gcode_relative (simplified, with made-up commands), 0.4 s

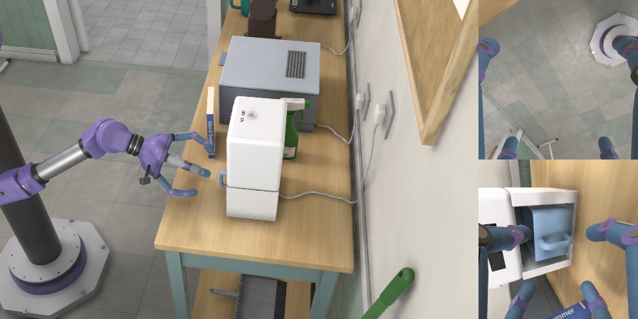R 700 -403 87, 87 -20 -44, -14 76 -63, 106, tips 0 -63 179, 63 0 179, 0 63 179, -64 0 179. L 444 406 301, 0 0 -100, 0 -100 0, 195, tips 0 110 179, 110 0 179, 0 -110 179, -110 0 179. Camera 646 -1338 1074, 12 69 -71, 99 -16 2

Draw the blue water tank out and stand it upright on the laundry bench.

T1 G91 G1 X7.1 Y-1.6 Z-5.8 A0.0 B0.0 C0.0 S91.7
T1 M100 (thumb) 0.0 6.2 0.0
T1 M100 (index) -6.2 0.0 0.1
T1 M100 (middle) 0.0 -5.6 0.1
T1 M100 (ring) 6.2 0.0 0.1
